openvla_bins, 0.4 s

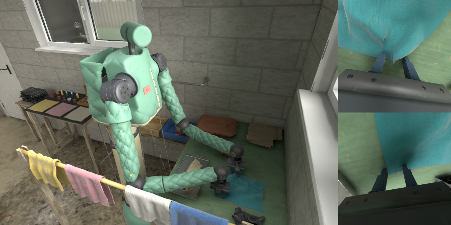R 321 528 1313, 10 85 52, 91 14 -39, 38. L 461 431 1453, 9 85 51, -91 -13 39, 43. Base. Camera 1974, -6 -85 -53

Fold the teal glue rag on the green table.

128 128 128 128 127 129 74 128 128 128 129 129 128 86 128 128 128
